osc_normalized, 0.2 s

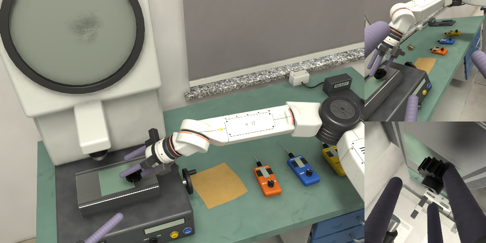R 822 -182 235, 75 32 -58, -53 -23 -82, 58. L 608 77 378, -15 -98 -12, -99 16 -6, 116. Camera 285 349 1048, 40 -63 -66, -87 -48 -7

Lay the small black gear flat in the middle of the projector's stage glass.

[0.136, 0.056, -0.030, 0.000, 0.000, 0.000, 0.68, -0.001, -0.002, 0.001, 0.000, 0.000, 0.000, -1.00]
